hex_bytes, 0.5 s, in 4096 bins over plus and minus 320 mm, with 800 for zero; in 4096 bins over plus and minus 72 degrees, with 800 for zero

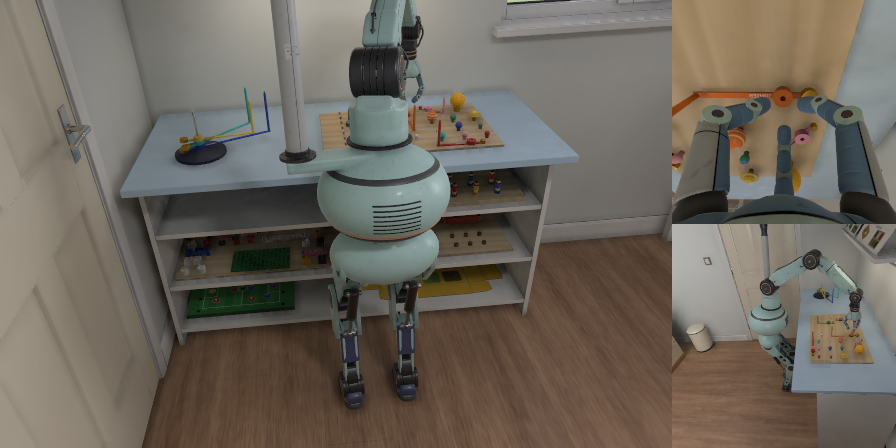R 222 684 1867, 0 100 0, 42 0 91, 36, tips 0 -26 146, 23 13 147, -22 13 146. Base. Camera 1536, -3 54 84, 100 5 0

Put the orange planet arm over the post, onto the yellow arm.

7F47F8901800800800BDC800800800800800800800800800800800800
